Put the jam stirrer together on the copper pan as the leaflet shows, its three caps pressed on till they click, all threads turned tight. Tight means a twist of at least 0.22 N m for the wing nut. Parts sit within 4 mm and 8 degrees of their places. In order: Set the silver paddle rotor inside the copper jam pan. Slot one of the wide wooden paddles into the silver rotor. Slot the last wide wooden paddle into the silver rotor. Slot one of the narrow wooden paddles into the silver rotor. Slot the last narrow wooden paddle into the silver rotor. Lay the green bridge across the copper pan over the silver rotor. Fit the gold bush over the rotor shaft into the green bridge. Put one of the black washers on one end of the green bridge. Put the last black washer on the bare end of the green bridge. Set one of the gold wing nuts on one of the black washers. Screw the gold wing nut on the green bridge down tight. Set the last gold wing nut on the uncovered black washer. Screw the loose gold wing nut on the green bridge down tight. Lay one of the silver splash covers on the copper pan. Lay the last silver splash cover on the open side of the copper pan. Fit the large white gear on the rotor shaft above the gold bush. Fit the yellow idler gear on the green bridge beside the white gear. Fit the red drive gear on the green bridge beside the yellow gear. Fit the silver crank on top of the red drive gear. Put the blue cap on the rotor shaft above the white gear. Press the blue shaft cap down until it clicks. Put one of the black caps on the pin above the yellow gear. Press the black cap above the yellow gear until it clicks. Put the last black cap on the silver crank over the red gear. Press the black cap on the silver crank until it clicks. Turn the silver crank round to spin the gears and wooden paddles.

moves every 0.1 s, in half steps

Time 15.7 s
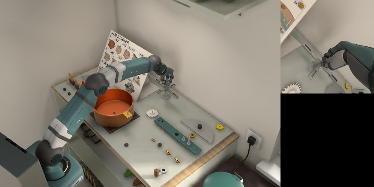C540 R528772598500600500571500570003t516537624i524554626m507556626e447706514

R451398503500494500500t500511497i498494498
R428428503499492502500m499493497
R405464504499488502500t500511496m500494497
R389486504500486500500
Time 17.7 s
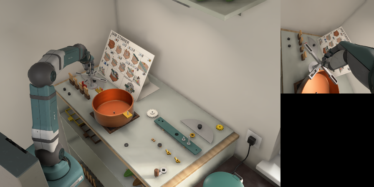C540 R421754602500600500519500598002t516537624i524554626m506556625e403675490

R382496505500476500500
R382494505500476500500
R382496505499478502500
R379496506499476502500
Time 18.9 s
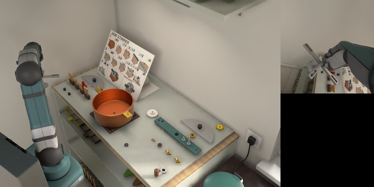C540 R352752605500600500471500596002t516537624i524554626m506556625e389677496

R469498499
hold
R499498497502500501500
R498498499
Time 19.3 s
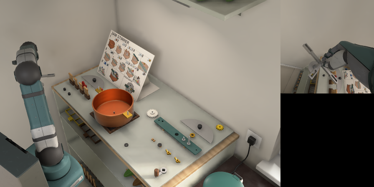C540 R348752605500600500469500595002t515537625i524554625m506556625e387678497

hold
hold
B500500496
B500500489
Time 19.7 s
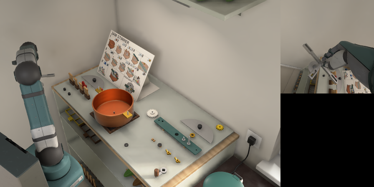C540 R348752605500600500469500595002t515537625i524554625m506556625e387678497

B500500480
B500500471
R503498499 B500500463
B500500456
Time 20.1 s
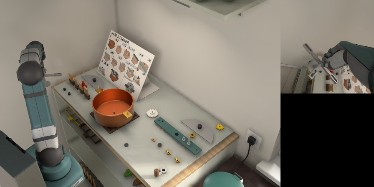C540 R360752608500600500476500597002t515537625i524554625m506556625e391678497

B500500449
R502500501 B500500442
B500500435
B499500430
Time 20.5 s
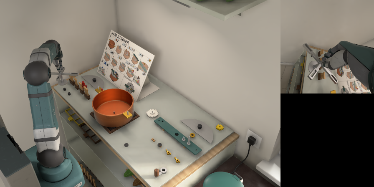C540 R385752610500600500492500600002t515537625i524554625m506556625e398678496

R503498499 B499500426
B500500421
B500500417
B500500415
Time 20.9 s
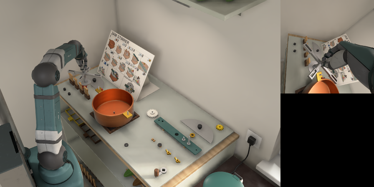C540 R415752608500600500511500599002t515537625i524554625m506556625e407678493

B499500413
B500500411
B500500411
B500500412
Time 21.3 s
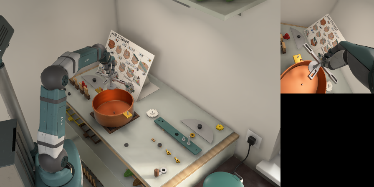C540 R457752595500600500538500592002t515537625i524554625m506556625e416678488

R501498498 B499500413
B499500415
B500500418
B500500421
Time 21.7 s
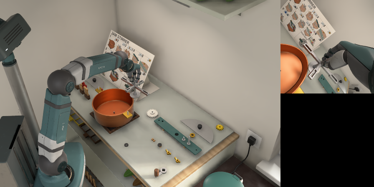C540 R489752574501600500559500581002t515537625i524554625m506556625e423678480

B500500425
B499500431
R498498499 B499500437
B500500443
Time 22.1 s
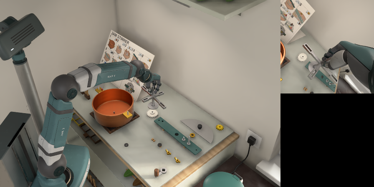C540 R511752552500600500574500567002t515537625i524554625m506556625e428678473

B500500450
R500498500 B500500458
B500500466
B500500473
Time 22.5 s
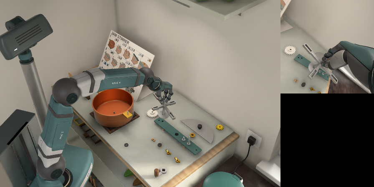C540 R522752536501600500582500557002t515537625i524554625m506556625e430678467

R500500500 B500500481
B500500490
R499498502 B497500494
B490500489
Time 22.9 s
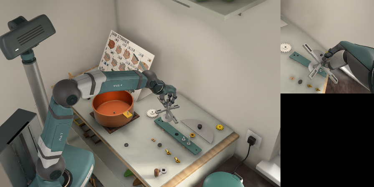C540 R525752531500600500584500554002t515537625i524554625m506556625e430678466

R497498501 B479500475
R496498498 B467501460
B456502447
R499496497 B448503437
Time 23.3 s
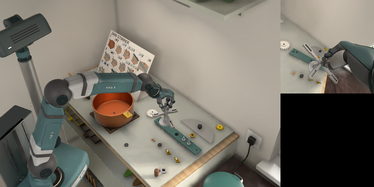C540 R521752522500600500589500546002t515537625i524554625m506556625e420678467

B441504429
B436504423
R498498499 B433505420
B431505418
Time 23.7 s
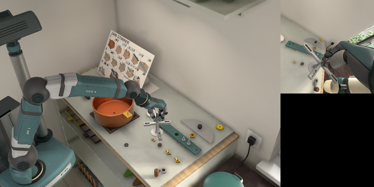C540 R511752507500600500596500529002t515537625i524554625m506556625e400678472

R501500498 B432505419
B435505424
Rt499511496i499496498m499493497 B440504429
R501500498 B447504438
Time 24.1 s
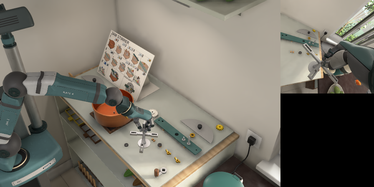C540 R494752490501600500600499504002t515537625i524554625m506556625e380678482

B456503448
B466502460
R501500498 B477501475
R502500501 B488501488
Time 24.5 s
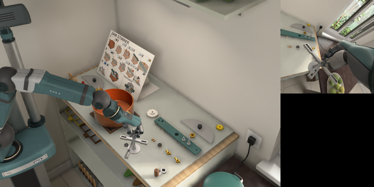C540 R485752483501600500600499492002t515538624i524554625m506556625e370678489

R502498501 B495501501
B495501516
B490501532
R499498506 B484500547
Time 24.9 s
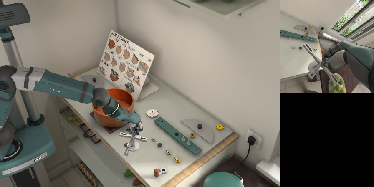C540 R484752490500600500600500495002t515538624i524554625m506556625e369678493

B480500561
B477499571
R497498501 B475499577
B474499581
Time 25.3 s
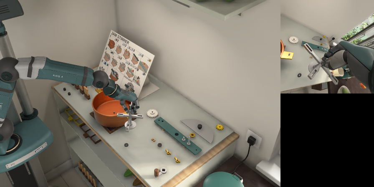C540 R479752527500600500599500513002t515538624i524554625m506556626e365678508

B474499581
B475499578
B477499570
B481499560
